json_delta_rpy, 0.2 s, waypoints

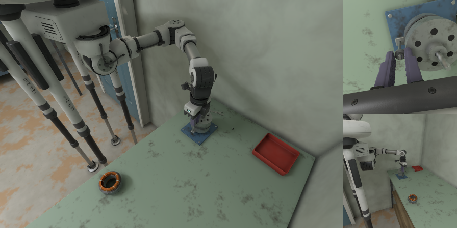R 655 30 106, 1 0 -100, 29 96 1, 16. Base. Camera 751 -406 624, -29 61 -74, 90 44 1

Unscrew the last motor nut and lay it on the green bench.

{"arm": {"rotation": {"roll": 0.0, "pitch": 0.0, "yaw": 7.0}, "grip": 0.08}, "base": {"forward": 0.1, "left": 0.0, "turn_left": 0.0}}
